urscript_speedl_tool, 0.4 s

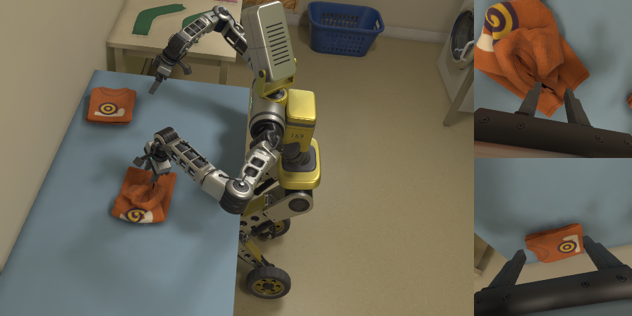R -202 1204 1618, -43 90 2, -6 0 -100, 99. L -167 1267 1192, -27 95 17, -45 -28 85, 40. Base. Camera 1368, 7 70 71, 100 -10 0

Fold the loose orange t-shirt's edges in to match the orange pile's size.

speedl(in_tool([0.000, 0.000, 0.000, 0.00, 0.00, 0.00]), a=5) # right
rq_move(27) # right
speedl(in_tool([0.020, -0.062, 0.015, -0.36, -0.02, -0.47]), a=5) # left
rq_move(170) # left
set_base([0.000, 0.000, 0.000])
